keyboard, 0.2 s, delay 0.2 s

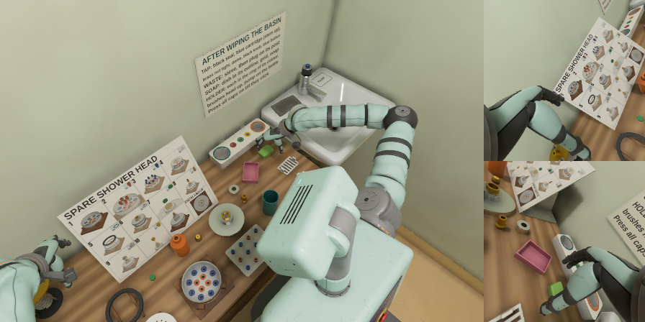R 78 861 700, 1 100 0, -97 0 26, 75, tips 13 -4 105, 20 83 105, 6 83 105. L -424 655 211, 0 100 0, 40 0 -92, 81, tips 13 10 103, 18 -89 104, 3 -90 105. Base. Camera 968, -3 80 60, 100 4 0

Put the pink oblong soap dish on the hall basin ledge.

R> a24 f22 s13 q3 x1
